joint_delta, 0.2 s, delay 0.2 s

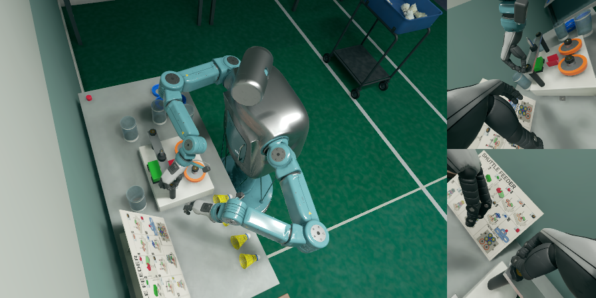R joints 112 -6 -93 89 60 -82 87, 509 140 209, 2 3 -100, 98 20 3, 0, tips 26 47 119, 22 53 125, 4 58 126. L joints 68 84 -43 126 97 -65 -4, 444 297 221, 0 0 -100, -71 70 0, 85, tips 15 3 125, 21 -97 126, 4 -96 125. Torso joints 192. Base. Camera 657 614 1330, -31 -42 -85, -91 40 13

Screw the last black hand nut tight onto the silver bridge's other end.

R500499501502509491498549t486464504i499523501m500518498 L500501500500501501499499t500500500i500500500m500500500 B500500500
